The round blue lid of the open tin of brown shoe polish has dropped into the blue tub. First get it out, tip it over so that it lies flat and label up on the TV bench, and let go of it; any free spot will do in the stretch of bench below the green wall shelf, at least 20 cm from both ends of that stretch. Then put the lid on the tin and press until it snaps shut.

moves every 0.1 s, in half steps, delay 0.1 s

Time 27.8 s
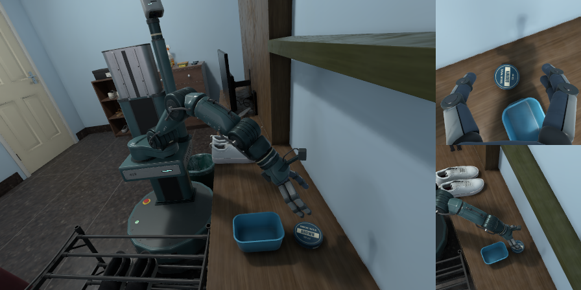C528 R543600346559575469463491408093t500446622i510553624m490554623e467541399

done
